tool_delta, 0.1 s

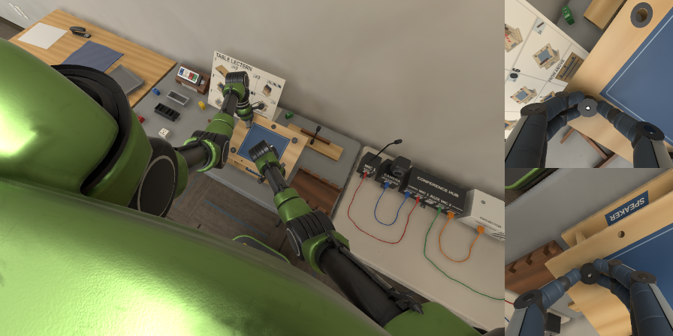R 113 904 378, 17 94 30, -60 -14 78, 16, tips 0 -18 144, 12 14 145, -12 16 146. L -13 846 637, 18 93 31, 6 30 -95, 16, tips 0 18 143, 12 -14 145, -12 -16 145. Base. Camera 1792, 0 91 41, 100 0 0

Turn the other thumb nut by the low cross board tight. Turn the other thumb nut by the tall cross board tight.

R501499501501500571485t500526488i500482493m500478491 L497500500499499572485t500466480i500524488m500527487 B500500500
